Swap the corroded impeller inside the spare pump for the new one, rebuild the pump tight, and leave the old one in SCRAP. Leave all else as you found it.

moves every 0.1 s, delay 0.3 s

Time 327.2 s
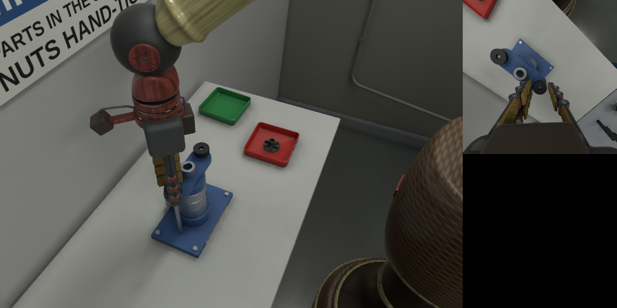C546 R475623349500600500531500405038e568502359

R502498500501441500500
R501498501501441501500
R501498501500441501500
R502498501500441500500
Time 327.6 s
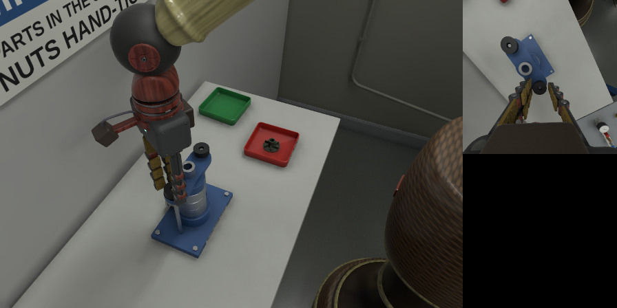C546 R475623349500600500558500418038e568502359

R502498501500440500500
R501498500500440500500
R501498500500441501500
R502498501501441501500
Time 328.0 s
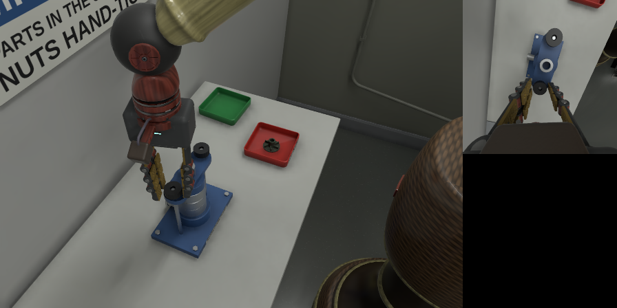C546 R475623349500600500600500498038e568502359

R502498501501441501500
R501498501501440500500
R501499500500440500500
R501499500500441500500
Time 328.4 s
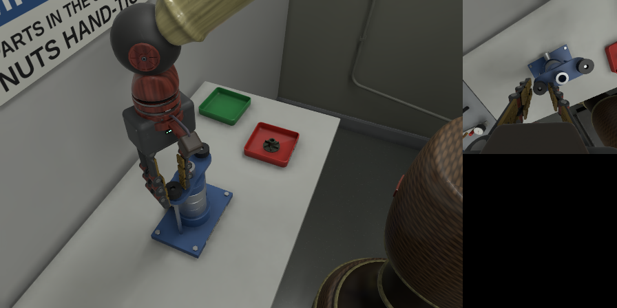C546 R475623349500600500569500573038e568502359

R501498500500441501500
R501497500501441501500
R502497500501441501500
R502498500501444500500
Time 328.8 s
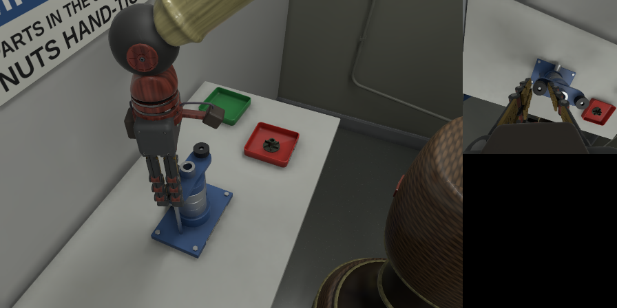C546 R475624349501600500492500600038e567502359

R501498500500464500500
R501499500500485500500
hold
hold
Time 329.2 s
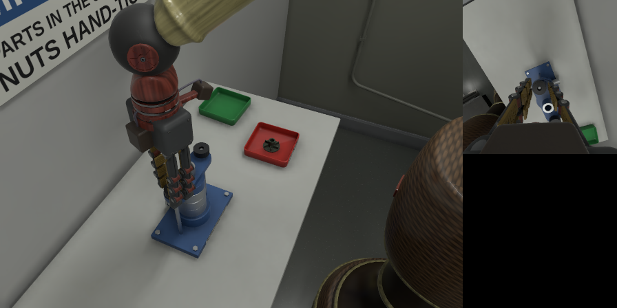C546 R475623349500600500423500564038e567502359

hold
R502497500500501500484
hold
hold
hold
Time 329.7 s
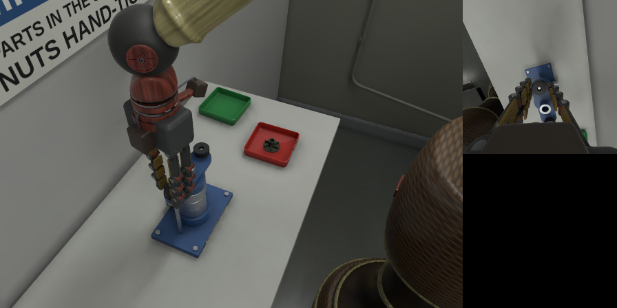C546 R475624349500600500420500560038e567502358

hold
hold
R501498501
hold
